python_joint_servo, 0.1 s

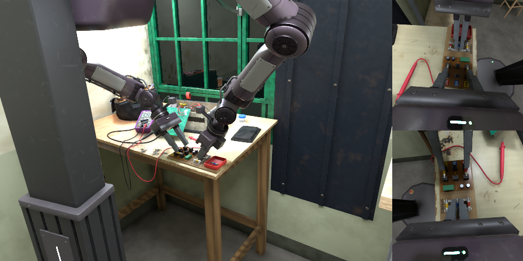R joints 30 41 -82 78 -27 -6 28, 380 -111 26, 12 49 -86, 97 -24 0, 6. L joints 23 5 -27 41 -64 -26 -31, 402 -19 44, -16 -64 -76, -97 25 0, 46. Torso joints 920. Base. Camera -515 -483 509, 85 37 -37, 38 -92 -5
right.servo_j([0.526, 0.717, -1.432, 1.355, -0.465, -0.101, 0.481])
right.gripper.move(0.006)
left.servo_j([0.397, 0.083, -0.479, 0.716, -1.122, -0.451, -0.544])
left.gripper.move(0.046)
torso.move(0.920)
base.move(0.000, 0.000, 0.000)

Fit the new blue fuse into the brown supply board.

right.servo_j([0.528, 0.717, -1.432, 1.354, -0.468, -0.100, 0.482])
right.gripper.move(0.000)
left.servo_j([0.394, 0.079, -0.487, 0.698, -1.093, -0.451, -0.559])
